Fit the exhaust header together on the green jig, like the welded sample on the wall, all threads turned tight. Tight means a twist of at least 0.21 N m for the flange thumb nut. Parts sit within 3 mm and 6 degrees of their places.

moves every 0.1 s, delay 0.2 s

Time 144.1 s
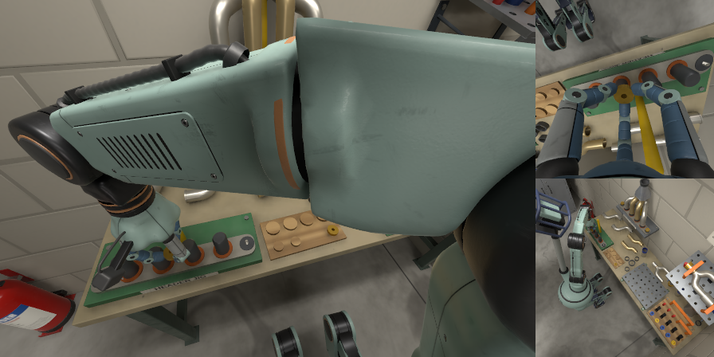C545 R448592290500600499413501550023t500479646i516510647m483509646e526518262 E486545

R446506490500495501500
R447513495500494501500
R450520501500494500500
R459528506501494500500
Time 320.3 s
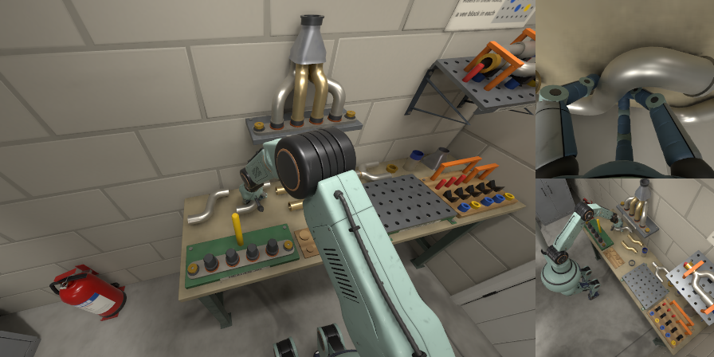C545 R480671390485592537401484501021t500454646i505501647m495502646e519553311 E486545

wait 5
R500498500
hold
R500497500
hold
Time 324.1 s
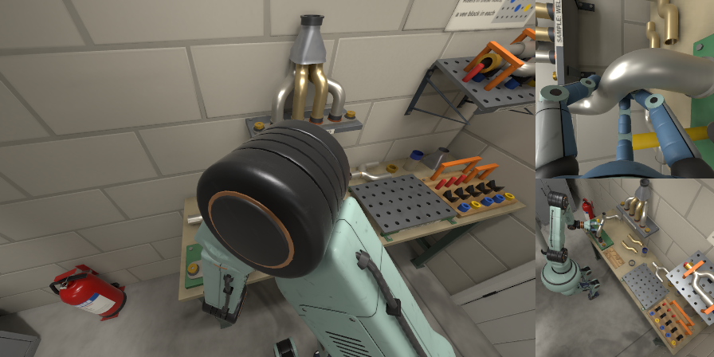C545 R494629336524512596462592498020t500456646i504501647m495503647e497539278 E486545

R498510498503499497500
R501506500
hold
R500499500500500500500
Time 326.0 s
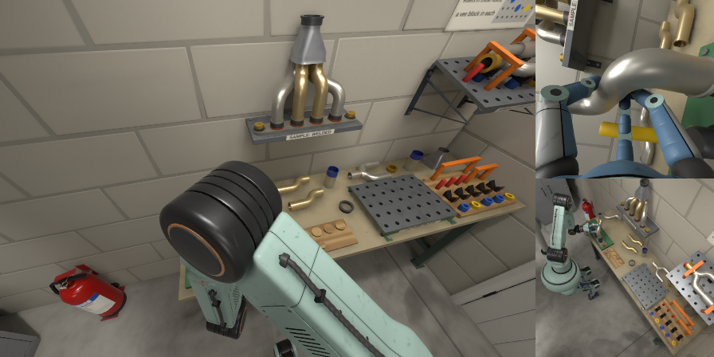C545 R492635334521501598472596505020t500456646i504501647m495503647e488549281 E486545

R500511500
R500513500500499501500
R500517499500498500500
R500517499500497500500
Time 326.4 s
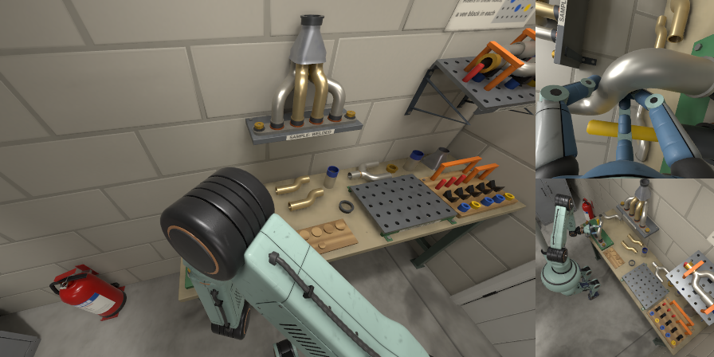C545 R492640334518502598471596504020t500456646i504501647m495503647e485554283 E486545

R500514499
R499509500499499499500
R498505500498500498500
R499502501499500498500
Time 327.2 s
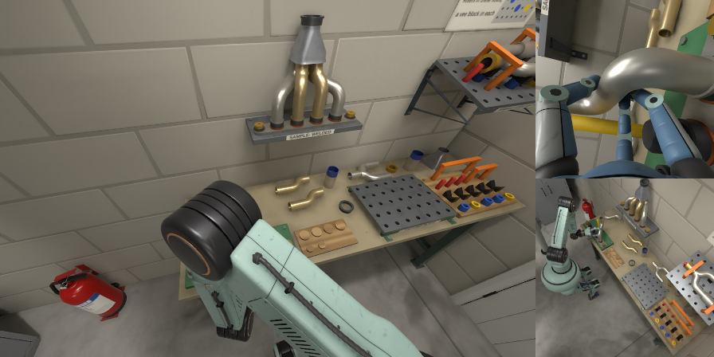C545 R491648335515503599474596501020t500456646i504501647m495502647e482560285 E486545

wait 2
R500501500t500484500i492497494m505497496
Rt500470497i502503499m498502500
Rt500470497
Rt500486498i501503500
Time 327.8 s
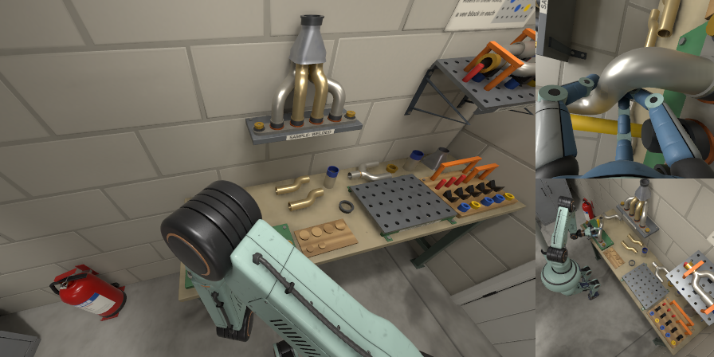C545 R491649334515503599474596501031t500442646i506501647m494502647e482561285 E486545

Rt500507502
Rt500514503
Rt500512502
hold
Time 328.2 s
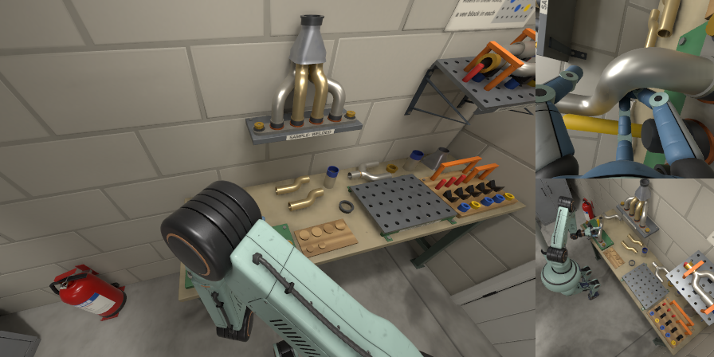C545 R491649334515503599473596501038t500435646i507503647m493504647e482560285 E486545

hold
R498503495t500501500
R496505488
R495503479
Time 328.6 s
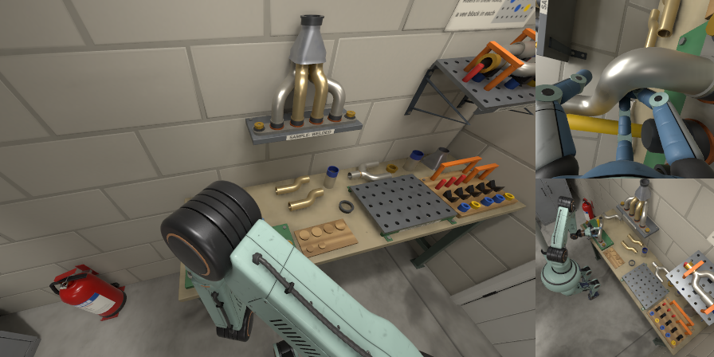C545 R491649334515503599473596501034t500441646i507503647m493504647e482561284 E486545

R496500474
R498500482
R499500493500501500500
hold
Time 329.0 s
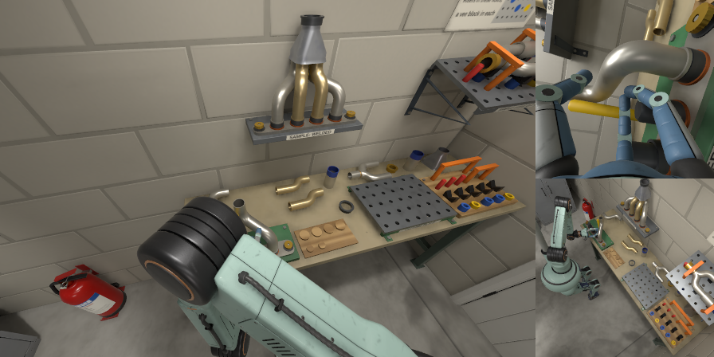C545 R489650325515503599473596501034t500442646i507503647m493504647e477562278 E486545

hold
hold
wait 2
R500499499501502502500
R501497497503505504500
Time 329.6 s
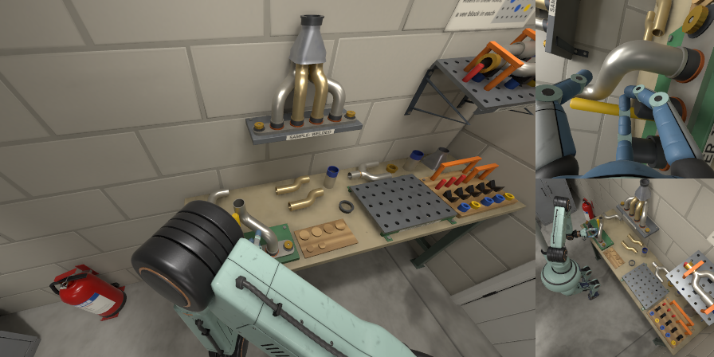C545 R489650325516503599473596501034t500442646i507503647m493504647e477562277 E486545

R502495495506509506500
R502493493508513509500
R502492492509515511500
R503491492511515511500
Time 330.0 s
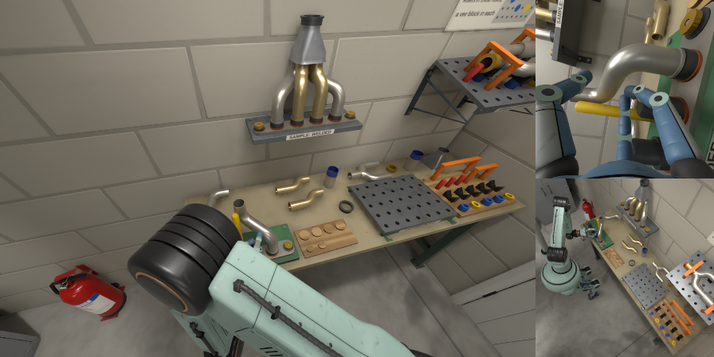C545 R490648323526499597467594510034t500442646i507503647m493504647e475563275 E486545

R503491493511515511500
R504491493512515511500
R504491493512515511500
R504491494512515511500
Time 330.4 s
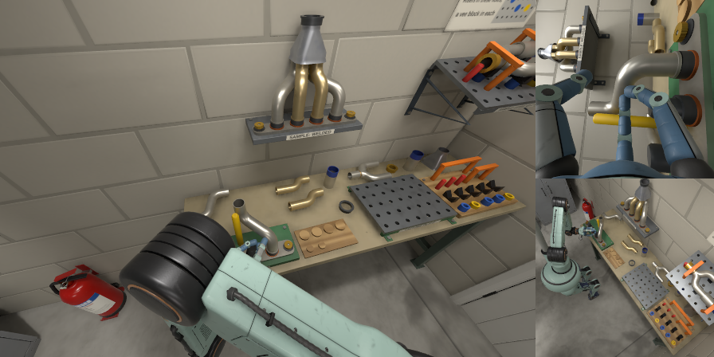C545 R492644319548490587456584533034t500442646i507503647m493504647e474565274 E486545

R504490495513515511500
R505491495513514511500
R506490496513514512500
R506490497513515512500
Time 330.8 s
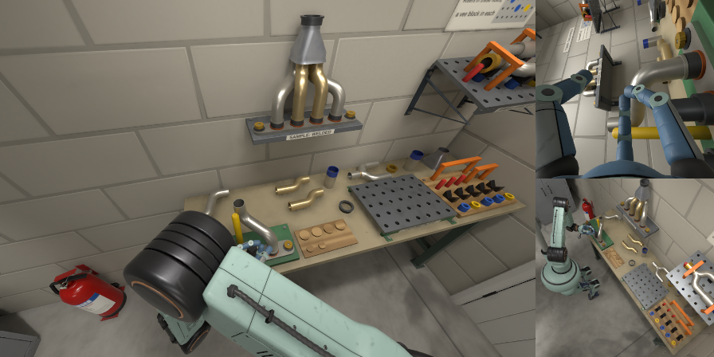C545 R494639316568485572454567558034t500442646i507503647m493504647e475565276 E486545

R507490499512515512500
R508490500512514512500
R508489500512514512500
R508489501512514512500
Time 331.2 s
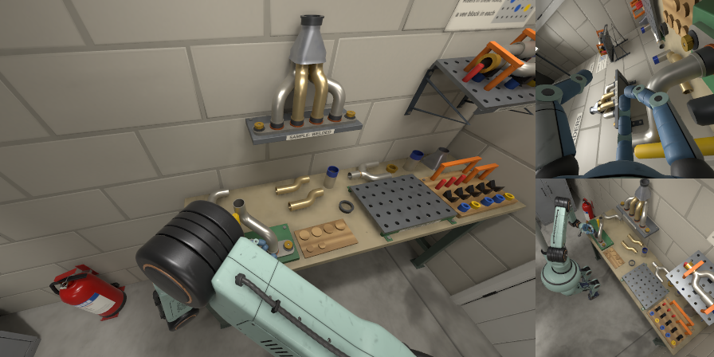C545 R498635315585488552458546579034t500442646i507503647m493504647e479562280 E486545

R508490503511514512500
R509491504511515512500
R510490504511515512500
R511490505511514512500
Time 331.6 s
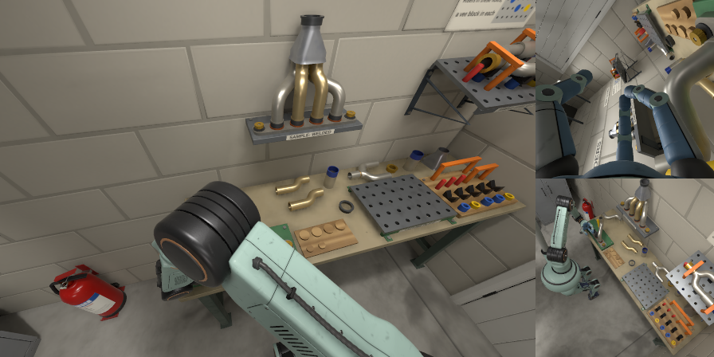C545 R502631315595497531471524593034t500442646i507503647m493504647e485556285 E486545

R511491506511515512500
R511492507511515511500
R511492508511515511500
R512492508511515510500
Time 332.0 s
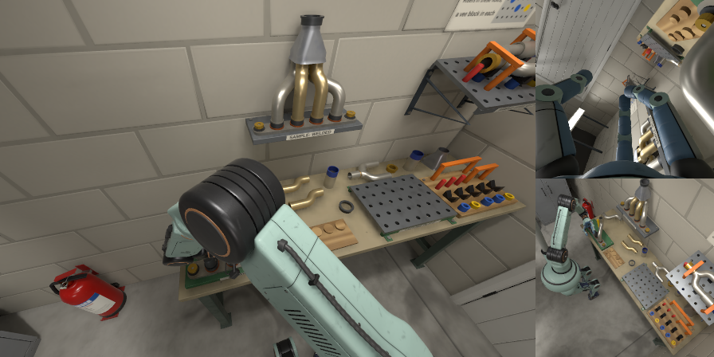C545 R507627316599512509490503599034t500442646i507503647m493504647e493550289 E486545

R513493509512516510500
R512494510512516510500
R513495510512516509500
R514496510513517509500
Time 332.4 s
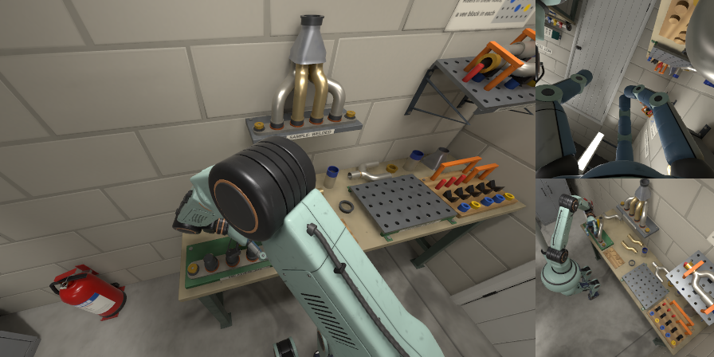C545 R512624320595528489515486598034t500442646i507503647m493504647e502544292 E486545

R514498511514517509500
R513499511513515508500
R508500507508509505500
hold
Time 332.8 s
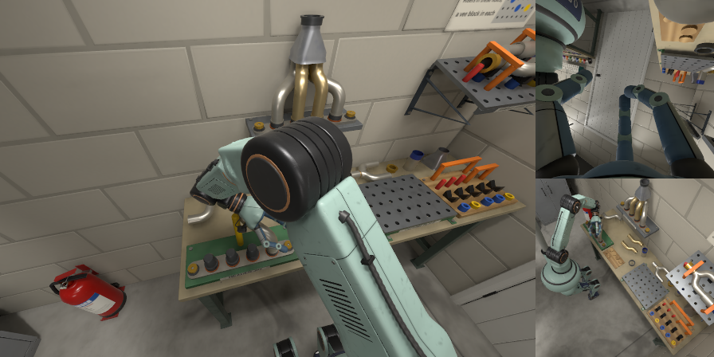C545 R518624324586544473542471586034t500442646i507503647m493504647e512539294 E486545

R500500500
hold
R501500501501501500500
R506501506507507503500
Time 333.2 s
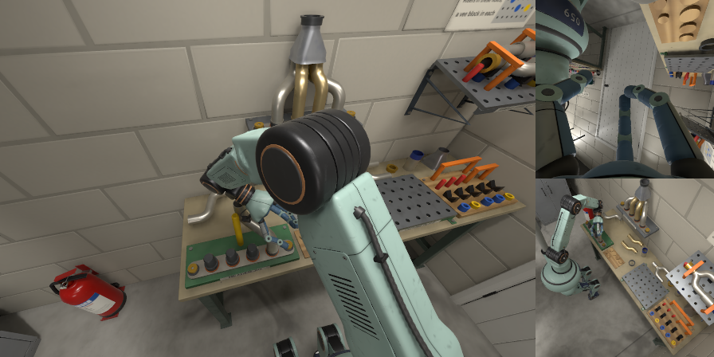C545 R519624325583548471547469583034t500442646i507503647m493504647e513538294 E486545

R512503511512514507500
R515505513514517508500
R515506514516517508500
R514508514515517508500
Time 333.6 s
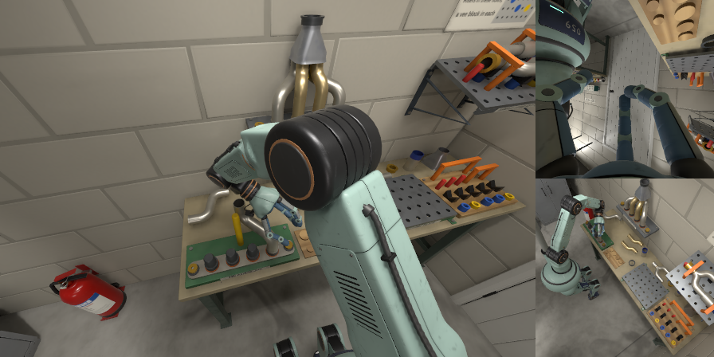C545 R522625328575557466560463571034t500442646i507503647m493504647e519536295 E486545

R514510514514518508500
R514511516514519508500
R514512517513519507500
R514513517513520507500
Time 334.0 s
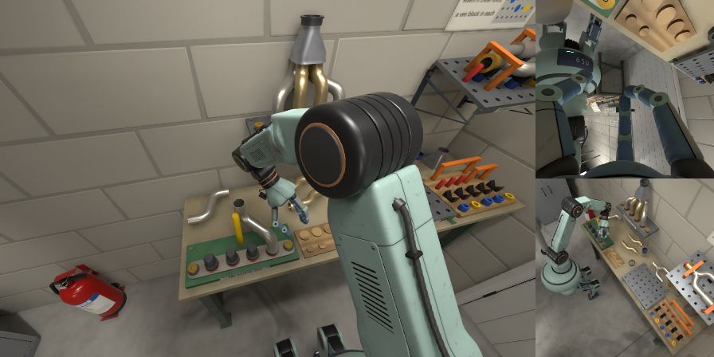C545 R528629334557573462581458542034t500442646i507503647m493504647e527533296 E486545

R514515518512521507500
R514516520512522506500
R514517522512522505500
R514518524512523505500
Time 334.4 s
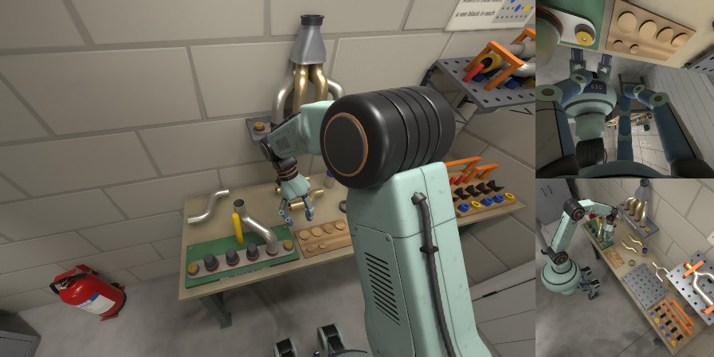C545 R533636342537585462593463506034t500442646i507503647m493504647e534533299 E486545

R514519525511524505500
R514519526512524505500
R514519527512523505500
R513519527512523505500
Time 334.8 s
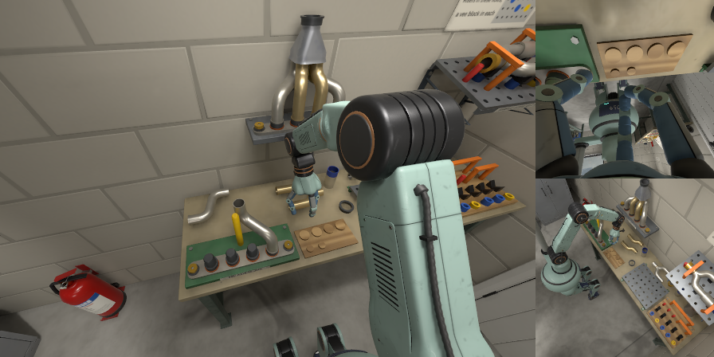C545 R539645353517593468590472467034t500442646i507503647m493504647e541536304 E486545

R513519527512523506500
R513519527511522507500
R513518527510521508500
R512518527508521509500
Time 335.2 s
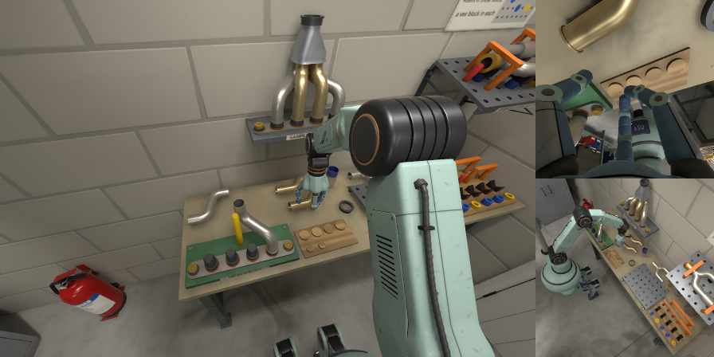C545 R544653365500598481574488434034t500442646i507504647m493504647e547540308 E486545

R511516525507519509500
R508513518505514508500
R505508512503509505500
R502503506502504502500
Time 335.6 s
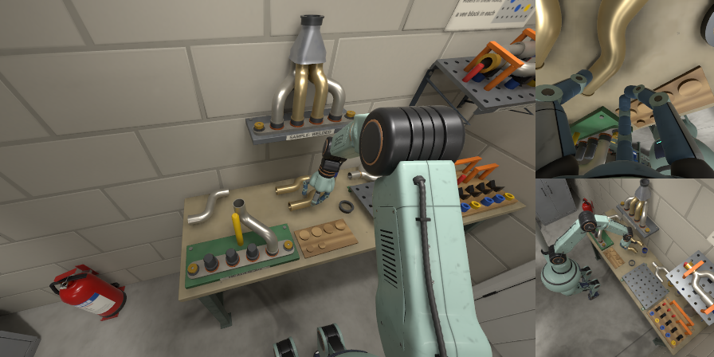C545 R549661377484598495551504414034t500442646i507504647m493504647e553545313 E486545

R500501501501501501500
hold
hold
hold
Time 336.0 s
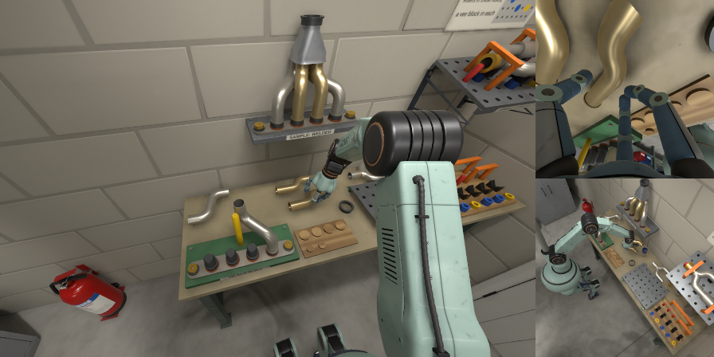C545 R549662379480598498546508411034t500442646i507504647m493504647e554546313 E486545

R500500500
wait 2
R498509497
R496518495501500499500
R495521497
R495519499
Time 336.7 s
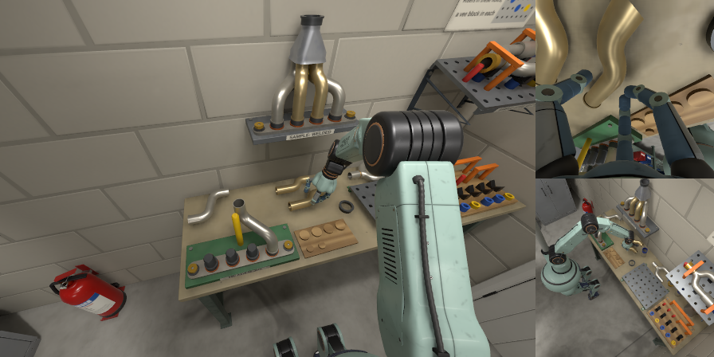C545 R549665378480598498546508412034t500442646i507504647m493504647e554547314 E486545

R496514502
R497508503
R498503502
hold
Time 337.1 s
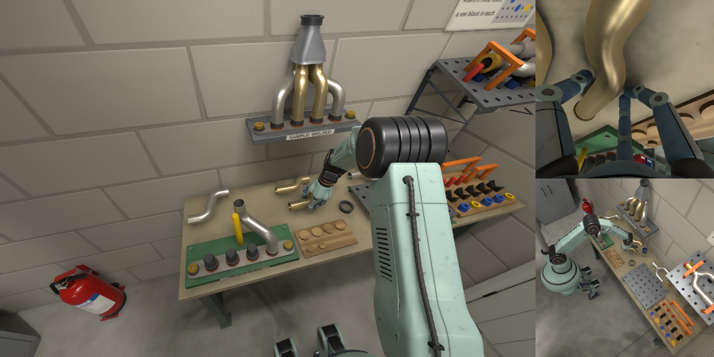C545 R547672378481598498546508412034t500442646i507504647m493504647e553551317 E486545

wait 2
Rt500507500i496498500m504498500
hold
Rt500506500
Rt500505500
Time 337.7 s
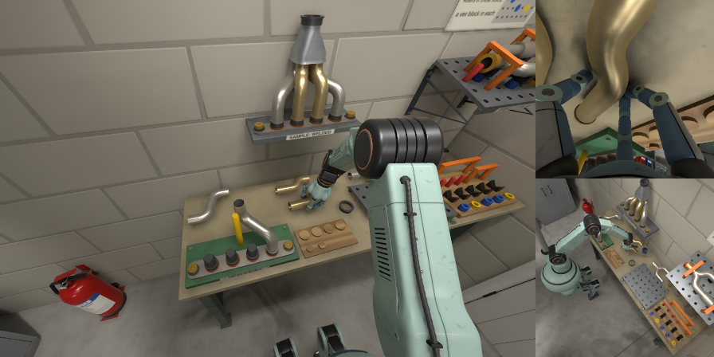C545 R547672378481598499546508412031t500445646i507503647m493504648e553551317 E486545

Rt500505500
Rt500505500
Rt500503500i493498497m507497497
Rt500513498i480490487m519490487
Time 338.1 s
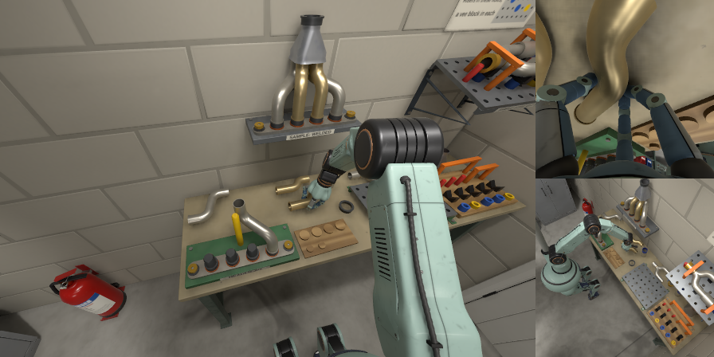C545 R547672378481598499546508412026t500451647i506502648m493503648e553551317 E486545

Rt500526494i468483473m531483473
Rt500533489i462480461m537480461
R500498500t500532490
R500494500t500533489i461480461m539480462
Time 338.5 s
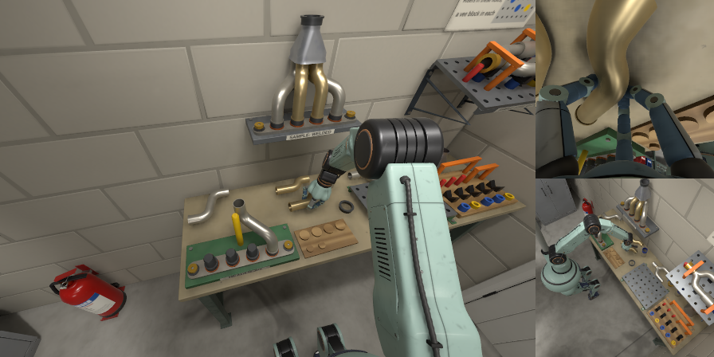C545 R547673378481598499546508412021t500455646i505500647m495501647e553551317 E486545

R500487499500499500500
R500476494499492500500
R499468487498483501500
R499467481497475503500m538479461
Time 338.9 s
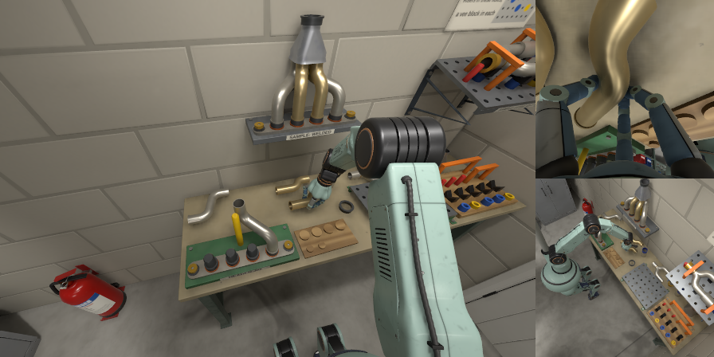C545 R546669378481598498548507413020t500456646i505501648m496501647e553548315 E486545

R498472477495470504500
R497478476495468504500
R496481477495468505500
R496482476495468506500
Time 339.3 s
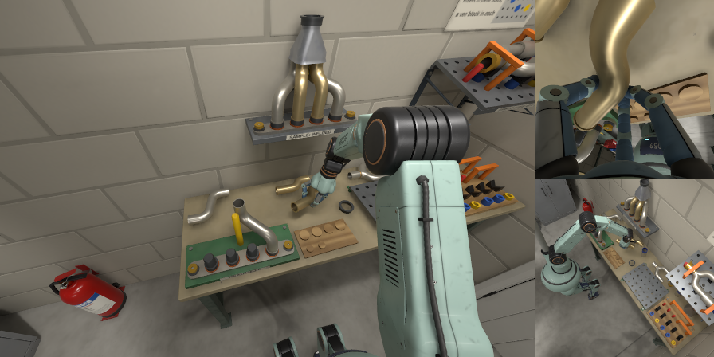C545 R546656369480597484577506437020t500456646i505501648m496501647e552542310 E486545

R496483476495468506500
R495484477495469507500
R494484477494468508500
R493485477494469508500
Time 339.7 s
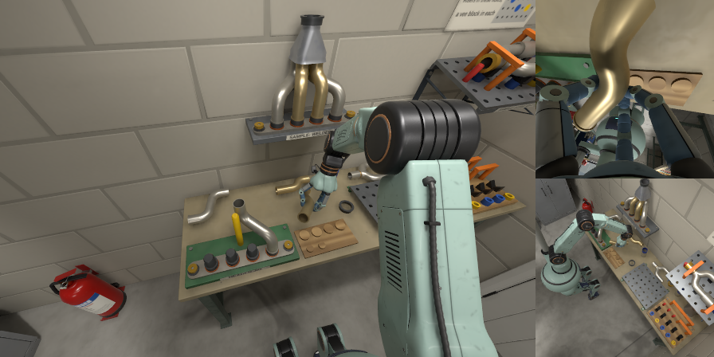C545 R544649358484593468597510480020t500456646i505501648m496501647e550539307 E486545

R493486477493470508500
R492487477493470508500
R491488479493471508500
R490489479492471508500
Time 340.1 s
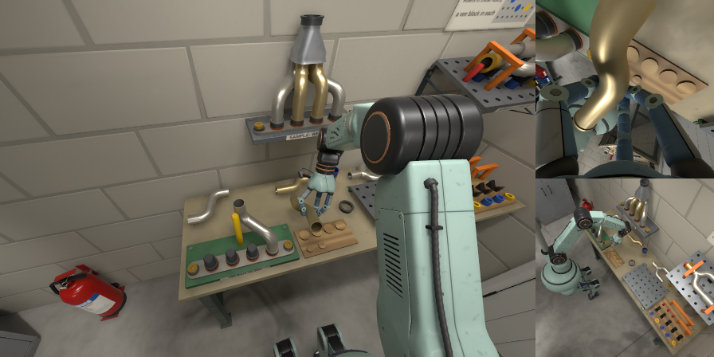C545 R542642347492588453594522524020t500456646i505501648m496501647e547537305 E486545

R490489479491471508500
R489490480491472508500
R488491481490473508500
R487491481489473507500
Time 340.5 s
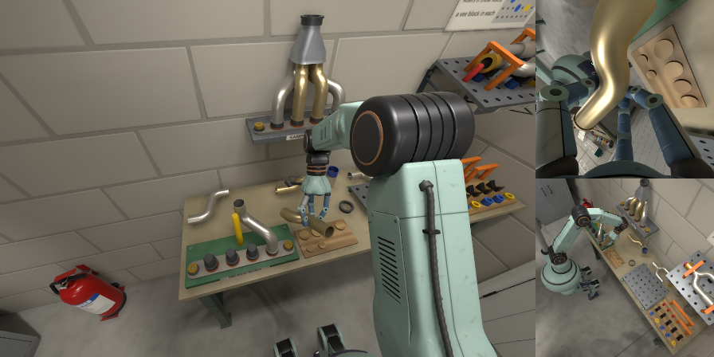C545 R538637337506581442572537559020t500456646i505501648m496501647e542536304 E486545

R486492481489474507500
R486493482489474507500
R486493482488475507500
R484493482487475507500
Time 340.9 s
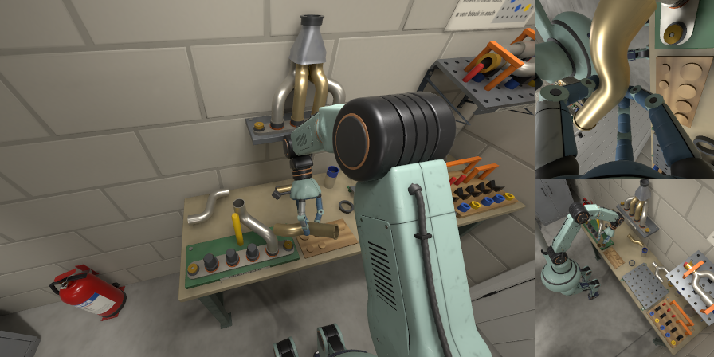C545 R533634329523573435539554575019t500456646i505501648m496501647e535536302 E486545

R484494483487475506500
R484495482486476505500
R483495482485476505500
R483495483485477506500
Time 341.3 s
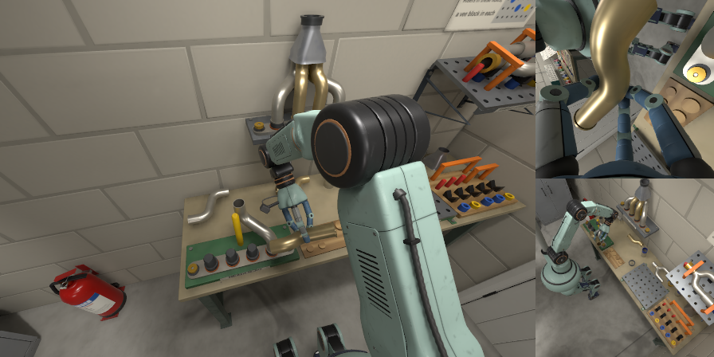C545 R527631321543563435504570571019t500457646i505501648m496501647e527537300 E486545

R482495484485478505500
R482495483484478504500
R483496484485479504500
R490498491490487503500
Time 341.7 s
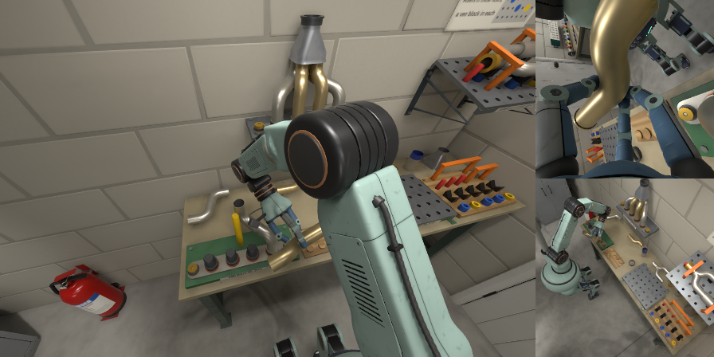C545 R519628314561552441476584549019t500457645i505501648m495502647e518538298 E486545

R496499497
R500499500
hold
R499499499498499500500
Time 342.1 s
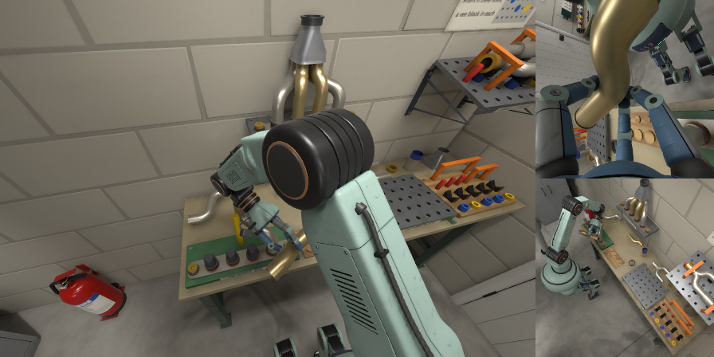C545 R516627310569548445467588534019t500457645i505501648m495502648e515539296 E486545

R492498494492491501500
R485497488486482503500
R481497485482479504500
R481497486481479503500
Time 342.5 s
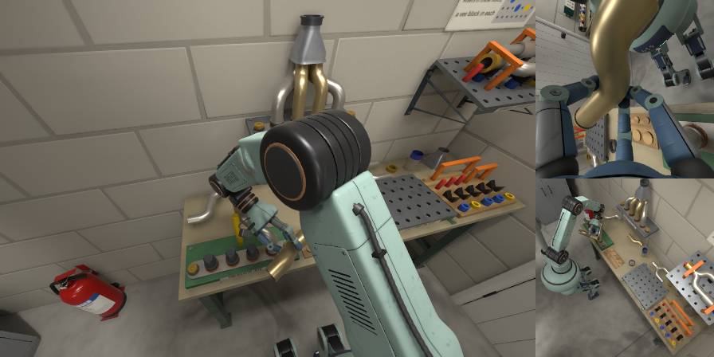C545 R514627309573544448463590524019t500457645i505501648m495502648e511540295 E486545

R482497488480479502500
R483497489480480502500
R483497491479480502500
R484498492478480502500
